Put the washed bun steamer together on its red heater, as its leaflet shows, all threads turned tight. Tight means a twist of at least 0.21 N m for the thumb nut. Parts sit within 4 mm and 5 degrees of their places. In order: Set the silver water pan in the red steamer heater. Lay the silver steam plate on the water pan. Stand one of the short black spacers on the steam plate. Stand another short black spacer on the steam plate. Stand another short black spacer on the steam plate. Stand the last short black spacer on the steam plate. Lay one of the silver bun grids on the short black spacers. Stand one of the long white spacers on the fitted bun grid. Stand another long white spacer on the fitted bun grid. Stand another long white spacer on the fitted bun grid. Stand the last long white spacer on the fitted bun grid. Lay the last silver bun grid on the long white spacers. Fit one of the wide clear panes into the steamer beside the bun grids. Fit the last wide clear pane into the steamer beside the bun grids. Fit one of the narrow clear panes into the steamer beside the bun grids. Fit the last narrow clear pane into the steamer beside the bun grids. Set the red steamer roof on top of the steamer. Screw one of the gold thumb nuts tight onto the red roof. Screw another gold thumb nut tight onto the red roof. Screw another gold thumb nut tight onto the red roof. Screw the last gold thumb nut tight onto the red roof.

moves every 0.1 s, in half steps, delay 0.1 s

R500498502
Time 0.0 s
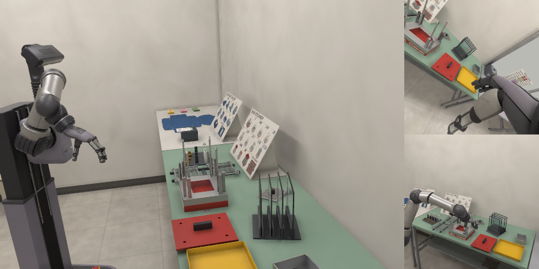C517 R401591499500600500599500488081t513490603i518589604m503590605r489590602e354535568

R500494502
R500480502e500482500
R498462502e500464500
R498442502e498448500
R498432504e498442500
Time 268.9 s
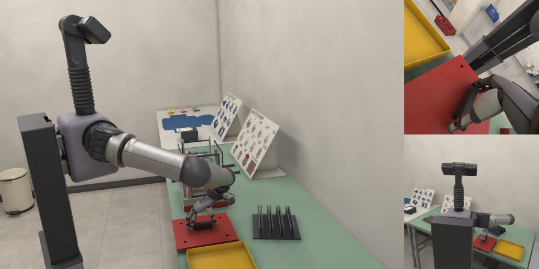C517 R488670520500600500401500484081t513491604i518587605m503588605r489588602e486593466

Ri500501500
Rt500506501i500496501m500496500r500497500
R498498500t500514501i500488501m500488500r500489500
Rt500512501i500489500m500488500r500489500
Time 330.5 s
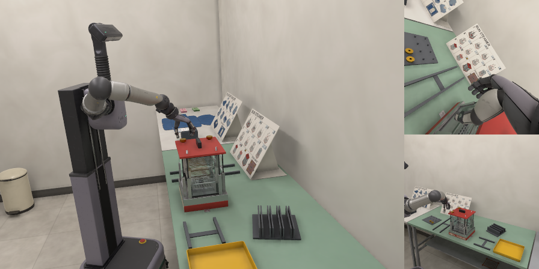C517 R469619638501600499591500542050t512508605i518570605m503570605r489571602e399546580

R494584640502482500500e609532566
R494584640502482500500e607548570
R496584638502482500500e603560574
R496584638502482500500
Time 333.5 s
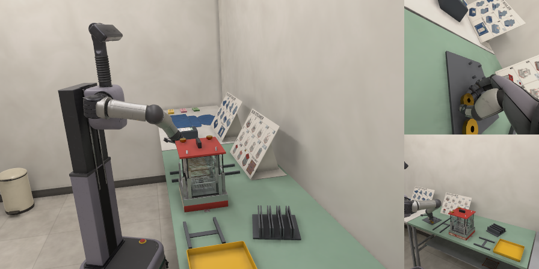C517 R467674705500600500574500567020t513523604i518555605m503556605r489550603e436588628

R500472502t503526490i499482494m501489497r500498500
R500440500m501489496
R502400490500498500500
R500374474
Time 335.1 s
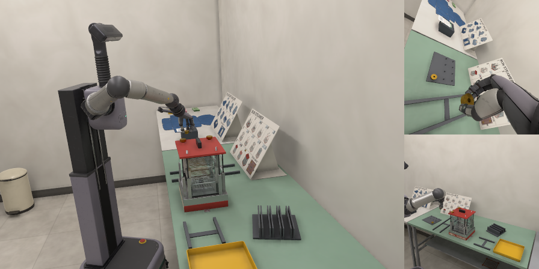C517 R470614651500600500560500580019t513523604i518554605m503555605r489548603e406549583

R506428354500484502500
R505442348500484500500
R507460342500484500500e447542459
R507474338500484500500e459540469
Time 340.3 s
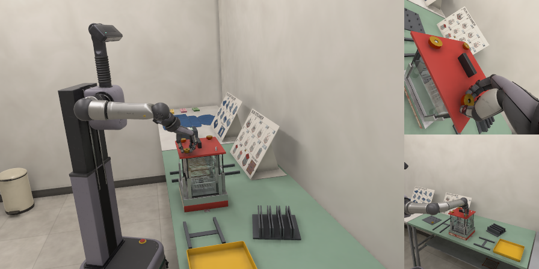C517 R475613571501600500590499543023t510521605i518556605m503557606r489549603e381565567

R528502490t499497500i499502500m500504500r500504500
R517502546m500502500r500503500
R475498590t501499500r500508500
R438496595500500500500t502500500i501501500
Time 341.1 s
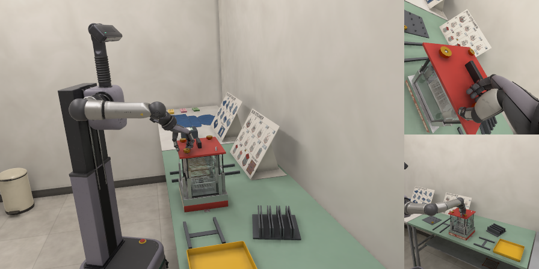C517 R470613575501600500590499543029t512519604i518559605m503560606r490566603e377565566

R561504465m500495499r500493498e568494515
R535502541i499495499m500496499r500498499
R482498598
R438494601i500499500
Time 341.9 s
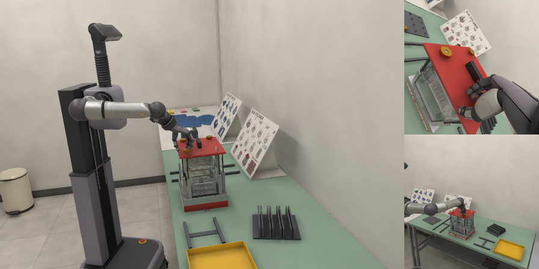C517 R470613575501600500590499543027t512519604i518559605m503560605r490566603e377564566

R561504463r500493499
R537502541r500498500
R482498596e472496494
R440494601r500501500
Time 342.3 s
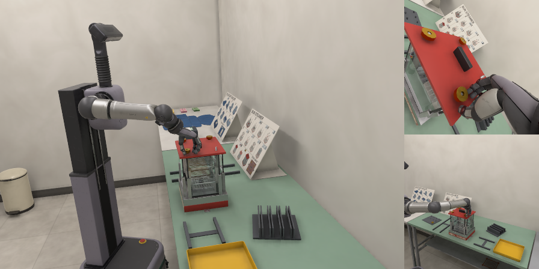C517 R478614570500600500590500543029t510518605i518559606m503559605r489559602e384562568

R435494539
R461496459t504505500
R516500406t501501500
R560502401r500497500
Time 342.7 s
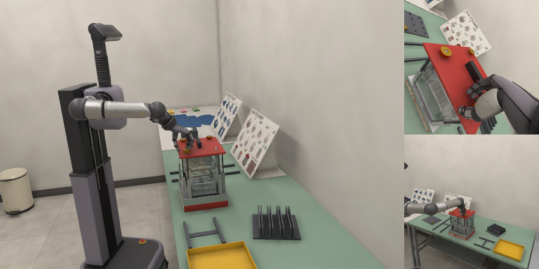C517 R470613575501600500590499543027t513520605i518559605m503560606r490566603e377564566

R563504465r500492499
R537502541r500498500
R482496596
R438494601e432506485
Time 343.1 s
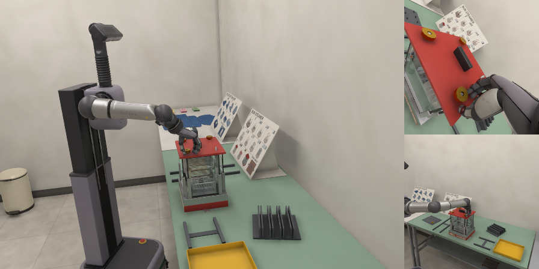C517 R478614568500600501590500543027t513520605i518559606m503560605r490559602e385562568

R435494539t507506500e432520483
R461498459
R518500404t501502500
R560502401
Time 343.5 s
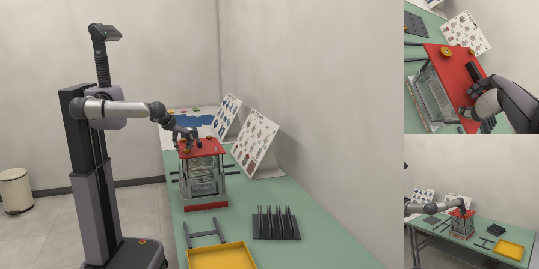C517 R470613575501600500590499543027t513519605i518559605m503560605r490566603e377564566

R563504463r499492499
R537502541t499500500r500498500
R482498596
R438494601
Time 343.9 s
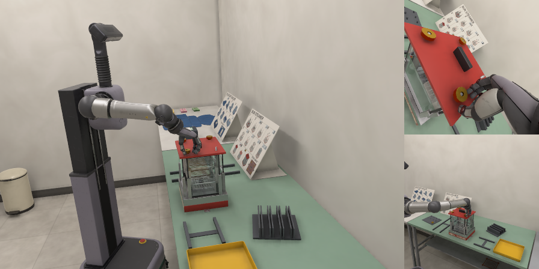C517 R478614570500600500590500543029t510518605i518559606m503559605r489559602e384561568

R435494539t507505500
R461496459t505505500
R516502406t502501500e528512502
R560502401
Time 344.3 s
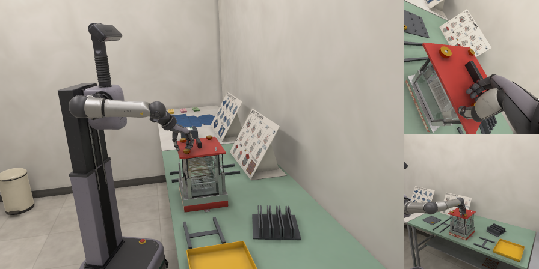C517 R470613575501600500590499543027t513519605i518559605m503560606r490566603e377562567

R561504465t499500500r499492498
R537502539r500498499
R489498582
R451496583
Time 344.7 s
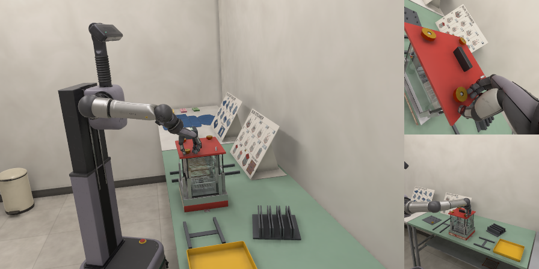C517 R478614570500600500590500543029t510518605i518559606m503559605r489559602e384561568

R449496559t507505500
R467496533t506506499
Rt502502500
hold
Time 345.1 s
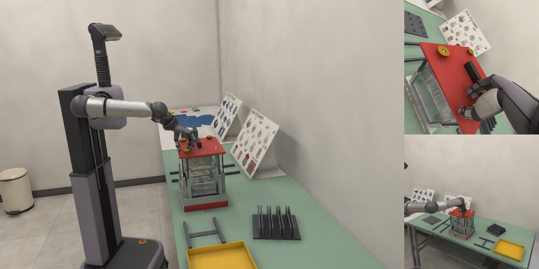C517 R471613579501600500590499543027t513520604i518559605m503559605r490559602e377561567

Rt499499500
hold
R498498498t499498500i500502500m500502500r500503500
R492498470
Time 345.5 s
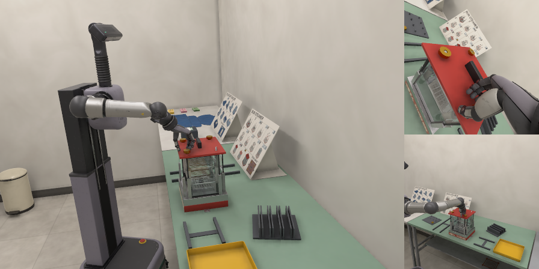C517 R471613579501600500590499543027t513519605i518559605m503559605r490559602e377561567

R491500438
R523498414
R557500415r500496500
R560502475m499493499r500495500
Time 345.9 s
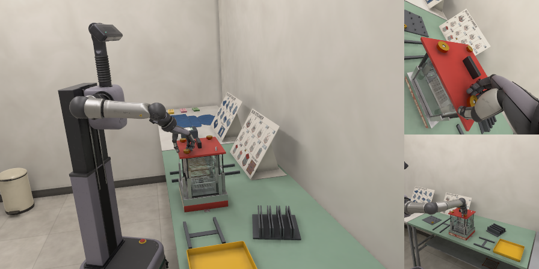C517 R471613572501600501590499543033t513518605i518561606m504567606r490565602e378562567

R537502545r500499500
R484498598m500499500e470490496
R438494601e428508483
R433494539t508504500e430516483
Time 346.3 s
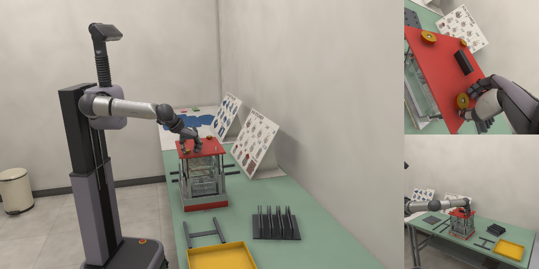C517 R476614574500600500590500543037t505512604i518561606m503561605r490562602e381560568

R459496461e462520489
R516500406t502501500
R562502403
R565508461t499500500r499495500
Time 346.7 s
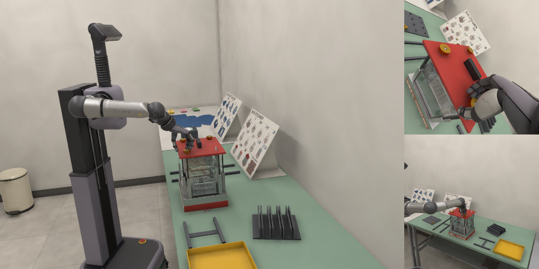C517 R470612574501600501590499544032t513517605i518561606m505564606r491566602e377562567

R541506535
R484498594
R438492601
R433492539t506505500
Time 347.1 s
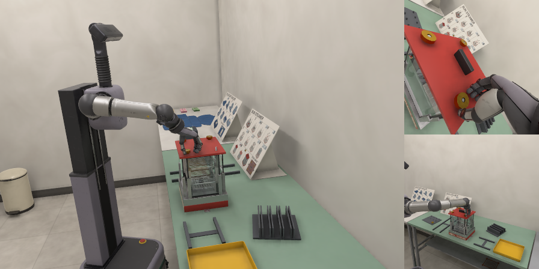C517 R476614574500600500590500543037t508512605i518561606m503561606r490561602e381559568

R461498459
R518502406t501501500
R560504403
R565508461m499498499
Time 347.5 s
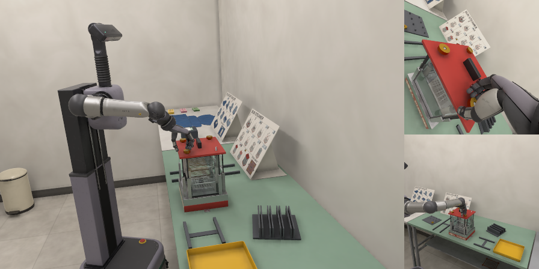C517 R471612572501600500590499544034t513517605i518561606m506567607r491564602e381560568

R543508533m498494499r499499500e534490511
R486500592m499499500
R438494601
R433492541
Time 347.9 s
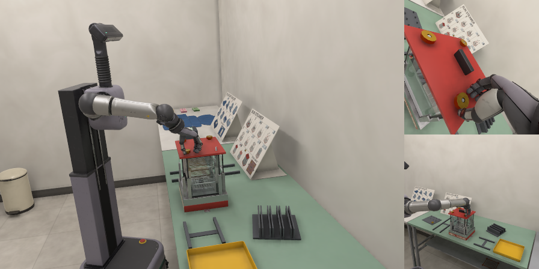C517 R478614571500600500590500543034t505514604i518561606m503561606r489561602e384559569

R457494467t505504500
R501502440t501502500
R533506453t500501500
R536512475m500499499
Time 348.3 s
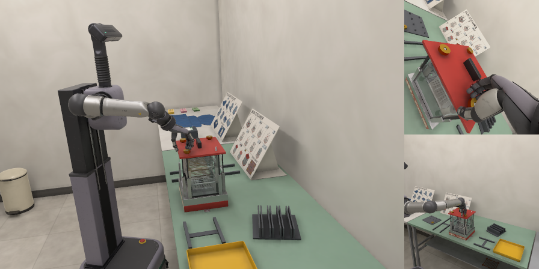C517 R470612574501600500590499543032t513517605i518561606m504562606r490565602e377560567

Rr500498500
R514504494m500497499
hold
R500494508
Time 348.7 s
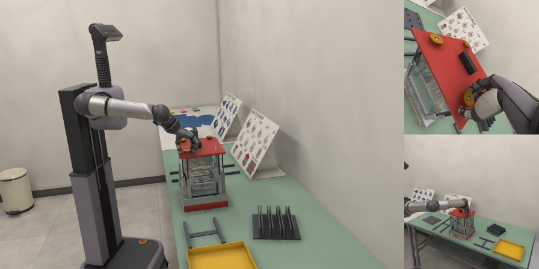C517 R475614570500600501590499543031t513518605i518561606m504561605r490561602e382559568

Rr500501500
hold
hold
Rt500505500i500495500m500496500r500496500
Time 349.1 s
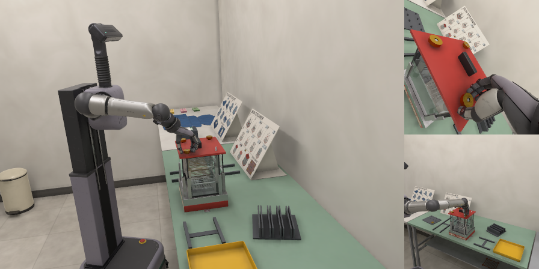C517 R475614571501600500590499543031t513517605i518561606m504561605r490562602e382559568

Rt500512500i500488500m500488500r500489500
Rt501511498i500494499m500497500r500493500
Rt503525490i499486495m500495497r500495500
Rt505539479i499479490m500491495
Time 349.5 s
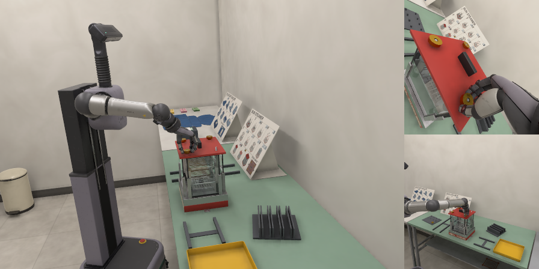C517 R475614571501600500590499543022t512522605i518557606m503556606r490554602e382559568

Rt506540477i499476489m500489495
R500496504500502500500t506540477i498473488m501487495r500498500
R502496504500514500500
R504498504500528500500t506538478
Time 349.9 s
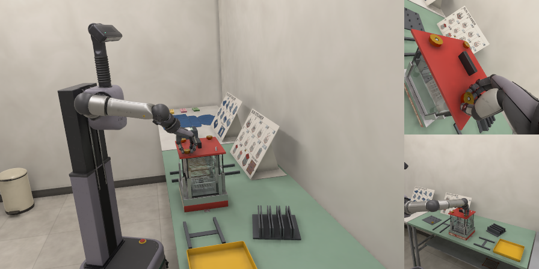C517 R474614571500600500591499542019t512525604i519557605m503556604r490553602e382559568

R504498504500542500500
R504498502498552500500
R504498500498560500500t508539477e490470506
R504498500500564500500
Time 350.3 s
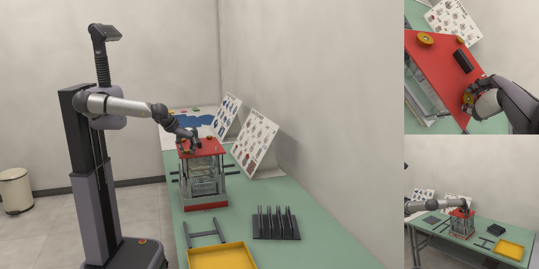C517 R475614571500600500598500521018t509525604i521555605m504556605r490552602e380555569

R504498498500568500500t512539477m499486495
R502498498500564498500
R502496496500548498500t517539477i495477489m500485494
hold
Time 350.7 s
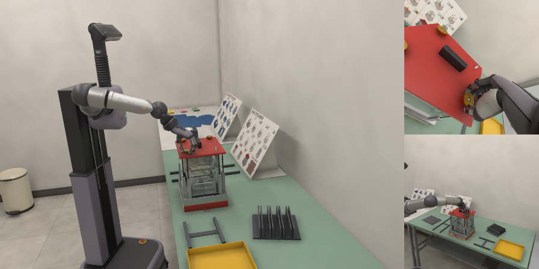C517 R475614571500600500599500487016t503526603i522553605m503557605r490552602e380548572

R502496496498514500500t520538477i495477489
hold
Rt521539476
hold
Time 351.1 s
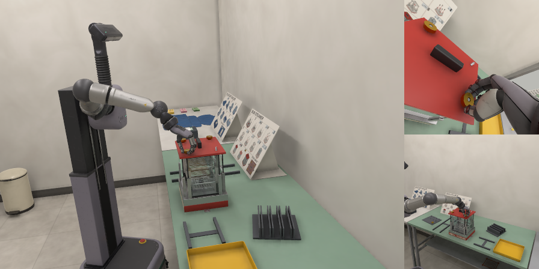C517 R475614571500600500598500479017t503526603i519555605m504556605r490552602e381547572

Rt522540475
Rt517533484i498480492m500489495
Rt506512497i499493498m500496499
R502496498t498499500i499500500m500501500r500501500
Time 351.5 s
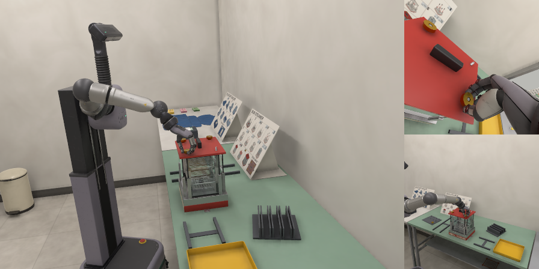C517 R475614571500600500598500479018t505526603i520555605m504556605r490552602e381547572

R502496500500502500500t498498499i498502500m500503500r500503500
R502492500t499497499i499503500m500504500r500504500
R498474510500496500500t500497499i500504500m500505500r500505500
R496456528500490500500t505486500i499512499m500511500r500511500
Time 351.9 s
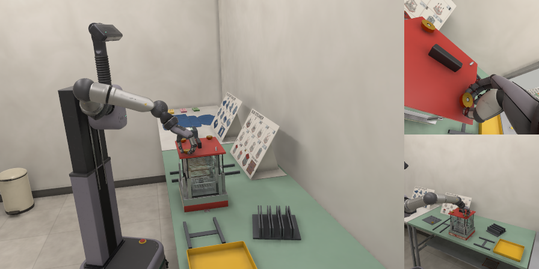C517 R475614571500600500598500478024t503522603i520558605m504560605r490555602e381546573

R495448574500472500500t507485501i498513500m500512500r500512500
R492452618500454500500t507489501i498509500m500507500r500512500e490494502
R490458650500440500500t505495501i499503500r500508500e496496502
R489462664500432500500t503499501e508494506
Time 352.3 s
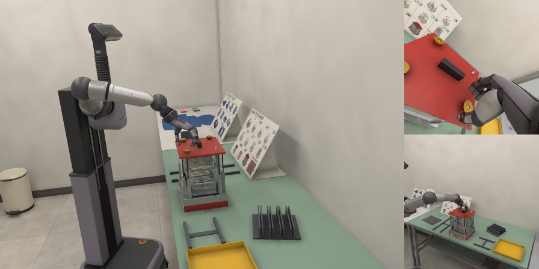C517 R474606582500600500600500494049t510509604i518570605m504570605r490568602e379545573

R487464668500430500500e520490510
R487468670500430500500e530486514
R487478672500430500500e544488519
R487494672500428500500e558492523
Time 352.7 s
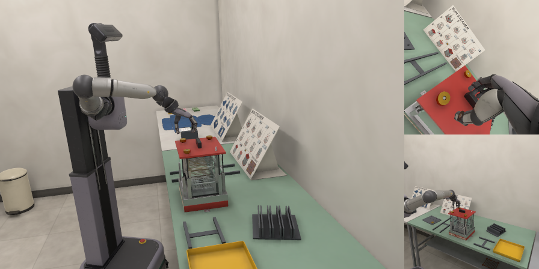C517 R472601608500600500595500531050t512508605i518570605m504570605r490571602e383542575

R487518670502428500500e570498527
R489544664502430500500e585508531
R489574652502436500500e595520534
R490596642502440500500e601534538
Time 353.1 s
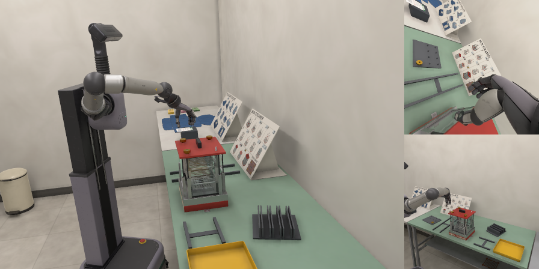C517 R470604635500600499576500565049t512508605i518570605m504570605r490571602e396542580

R490612632502442500500
R490620626502444500500
R490624622502446500500
R490624622500448500500
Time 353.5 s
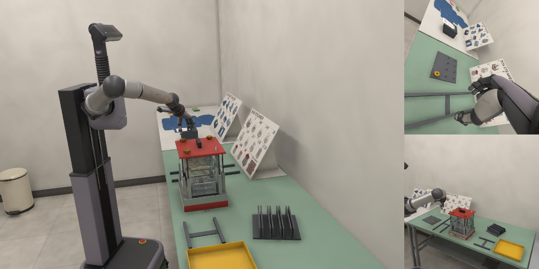C517 R469621655500600500551500586049t512508605i518570605m504570605r490571602e412550588

R490624620500448500500
R490624620500448500500
R490624622502448498500e575622581
R490624618502448498500
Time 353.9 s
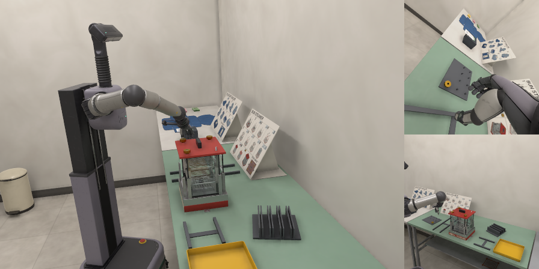C517 R468642674499600499525501597049t512508605i518570605m504570605r490571602e427566600

R490618606502454498500
R489610588502462500500
R491596560500474500500
R495578534
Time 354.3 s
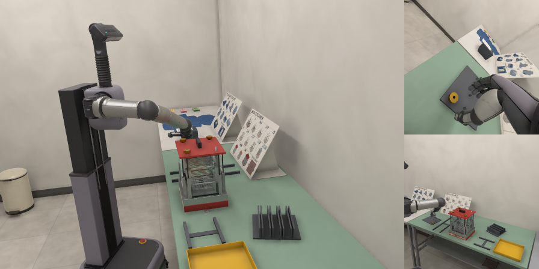C517 R467660690500600500500500600049t512508605i518570605m504570605r490571602e433584614

R496552514
hold
hold
hold
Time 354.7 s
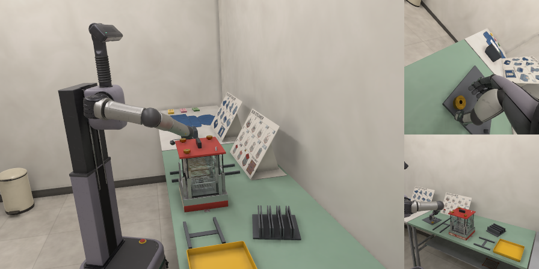C517 R466669693500600500496500600049t512508605i518570605m504570605r490571602e434589617

hold
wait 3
R500498498
hold
hold
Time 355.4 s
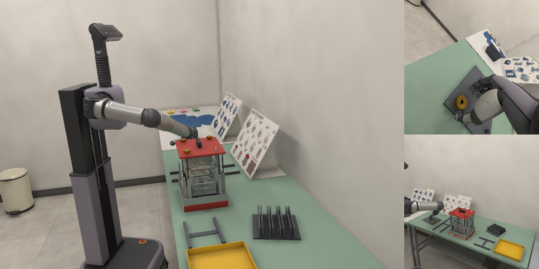C517 R466669693500600500496500600049t512508605i518570605m504570605r490571602e433589616

hold
hold
R498522500502500500500t500509500i500491500m500492500r500492500
R496540500t500512500i500487500m500488500r500488500
R496540500t500512500i500488500m500488500r500488500
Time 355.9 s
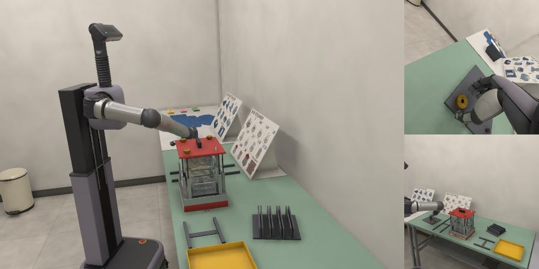C517 R466671693500600500496500600037t512514605i518563605m504564605r490564602e433591617

Rt500511500i500488500m500488500r500488500
R498510502500498498500t500509500i500496500m500495500r500495500
Rt500499500i499500500m500499500r500494500
Rt501510497i499496499m500498499
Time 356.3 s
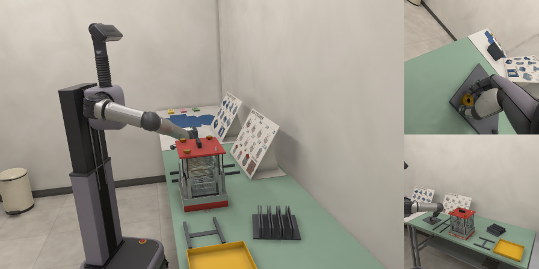C517 R466674693500600501496499600023t512521605i518556606m504556606r490555602e433593617

R500502500t502520493i499489497m500494498
Rt503528489i500485495m500492497
R500496500t503525490
R500470500t502526490i499483494m500489496r500497500
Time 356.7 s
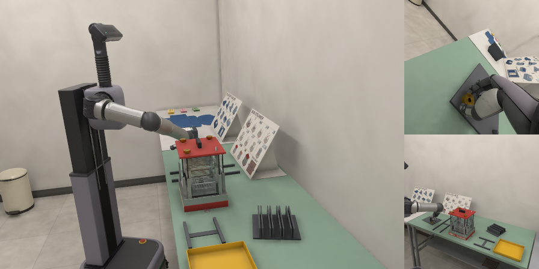C517 R466675693500600501495499600020t513524604i518555605m503557606r490552602e433593617

R500438500500502500500t502525490
R504398490500504500500r500498500e501432466
R506372476500508500500
R517366444500518500500
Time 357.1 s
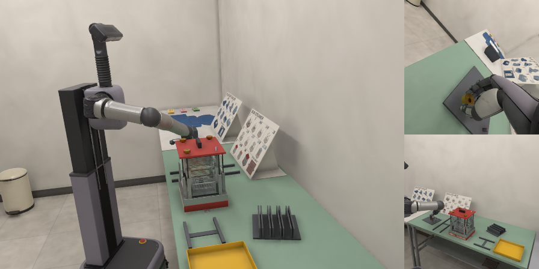C517 R467662691501600501497500600019t513524604i517555605m503556605r490549602e433584613

R525372416500528500500
R532380393500534502500
R536384385500538502500
R536384381500540502500e439432417
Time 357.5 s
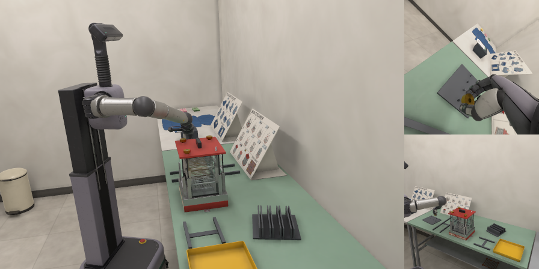C517 R472642676500600500514499599019t513524604i517555605m503556606r490549602e427570600

R538386381500540500500e435442423
R538386381500540500500
R538386381500538500500
R538390379500538500500
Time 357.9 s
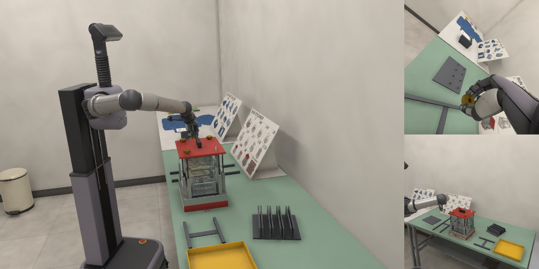C517 R478624657500600501535499594019t513524604i517555605m503556605r490549602e417561588

R540394375500540500500
R542406369500542500500
R544418363500544500500
R546436355500546500500t501525490e462490475
